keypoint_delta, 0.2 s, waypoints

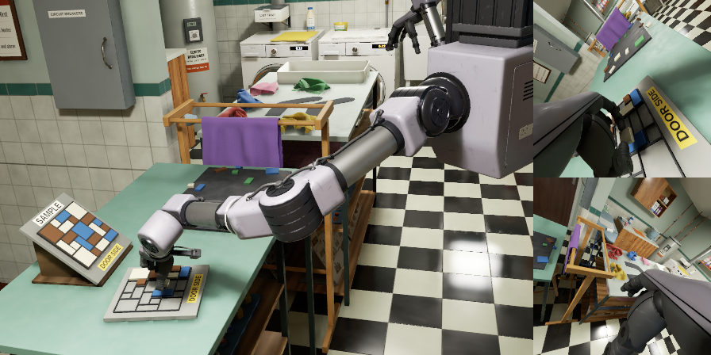R 437 381 1942, 0 100 0, -62 0 79, 96, tips 15 -12 123, 26 105 124, 5 106 125, -16 106 122, -40 102 103. L -303 737 1144, -24 97 1, 11 4 -99, 9, tips 15 -28 108, 22 -59 110, 5 -45 63, -12 -43 56, -28 -39 51. Base. Camera 783, -3 39 92, 100 7 0

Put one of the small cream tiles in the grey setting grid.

R500500500 L482507476505502508506503490t501493498i500507496m500500500r500500500l500500500 B500500500
